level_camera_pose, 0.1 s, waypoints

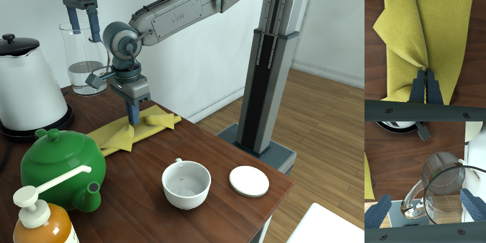R -279 195 740, 0 100 0, -71 0 71, 110. L -125 366 550, 2 100 3, -68 -1 73, 3. Camera 392, 1 56 83, 100 -1 0
R430549435500600500429500571110 L469592388502600503432499573003

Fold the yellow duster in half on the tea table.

L469592388501600503432498573004
